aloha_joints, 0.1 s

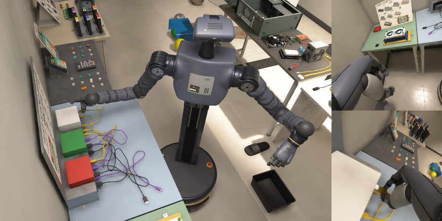R joints -16 21 53 104 -15 -103 95, 151 -676 127, 9 -20 -98, -83 -56 4, 2, tips 15 35 124, 16 58 125, 6 45 62, -10 43 56, -22 41 51. L joints -11 45 40 121 81 -97 -14, 365 400 292, -8 -18 -98, -90 43 0, 16, tips 15 -25 124, 15 -70 125, 6 -43 74, -10 -40 66, -21 -39 60. Torso joints 820. Base. Camera 1197 -1 1423, -67 -10 -74, -21 98 5
[-0.185, 0.787, 0.698, 2.110, 1.412, -1.691, -0.238, 0.17, 0.015, -0.025, 0.124, 0.015, -0.070, 0.125, 0.006, -0.043, 0.074, -0.010, -0.040, 0.066, -0.021, -0.039, 0.060, -0.276, 0.366, 0.933, 1.813, -0.268, -1.800, 1.663, 0.02, 0.015, 0.035, 0.124, 0.016, 0.058, 0.125, 0.006, 0.045, 0.062, -0.010, 0.043, 0.056, -0.022, 0.041, 0.051, 0.820, 0.000, 0.000, 0.000]

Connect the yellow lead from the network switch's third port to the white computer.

[-0.184, 0.788, 0.695, 2.110, 1.412, -1.690, -0.236, 0.17, 0.015, -0.025, 0.124, 0.015, -0.069, 0.125, 0.006, -0.043, 0.074, -0.010, -0.040, 0.065, -0.021, -0.039, 0.060, -0.272, 0.369, 0.931, 1.806, -0.269, -1.796, 1.664, 0.00, 0.017, 0.048, 0.119, 0.018, 0.044, 0.120, 0.006, 0.045, 0.062, -0.010, 0.043, 0.056, -0.021, 0.041, 0.052, 0.820, 0.000, 0.000, 0.000]
